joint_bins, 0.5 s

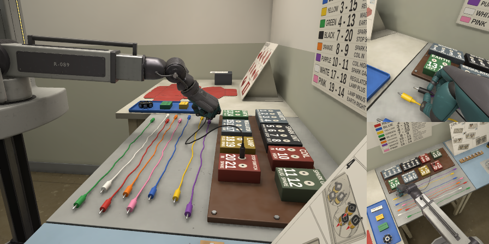R joints -15 85 62 15 -49 17, 664 238 19, -10 40 -91, 99 3 -10, 0, tips 18 37 104, 19 58 104, 7 33 73, -8 29 68, -17 31 59. Torso joints 609. Base. Camera 781 -735 314, -20 93 -30, 98 20 -2

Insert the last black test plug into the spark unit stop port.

128 128 128 128 128 128 0 128 128 128 128 128 128 128 128 128 128 128 128 128 128 128 128 128 128 128
